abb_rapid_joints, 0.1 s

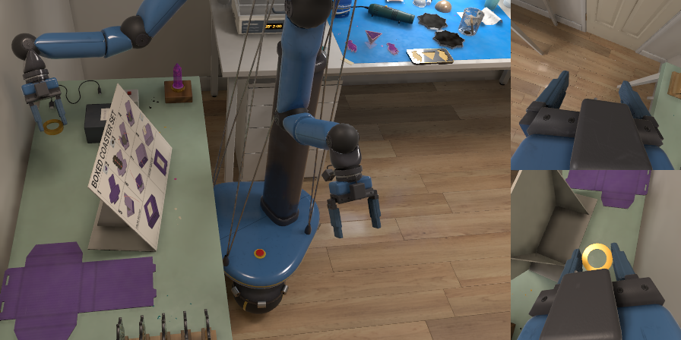R joints 6 41 62 43 -99 -82, 680 -126 227, 7 67 -74, 99 -10 0, 54. L joints 75 -7 133 0 -84 0, 192 624 239, 17 65 -74, 96 -26 -1, 94. Torso joints 750. Base. Camera 929 1125 1288, -43 -54 -72, -82 57 6
T_ROB_R: MoveAbsJ [6.0,40.8,61.7,42.9,-99.1,-81.6], vmax, fine, tool0;
T_ROB_R: g_MoveTo 53.7;
T_ROB_L: MoveAbsJ [75.3,-6.8,132.9,0.3,-84.0,-0.5], vmax, fine, tool0;
T_ROB_L: g_MoveTo 94.0;
Set_torso [749.7];
Set_base [0.0,0.0,0.0];

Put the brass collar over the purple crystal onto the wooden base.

T_ROB_R: MoveAbsJ [6.1,40.3,62.9,43.1,-99.6,-81.3], vmax, fine, tool0;
T_ROB_R: g_MoveTo 43.7;
T_ROB_L: MoveAbsJ [75.7,-6.9,133.1,0.7,-84.1,-0.8], vmax, fine, tool0;
Set_base [-26.1,2.5,-4.3];
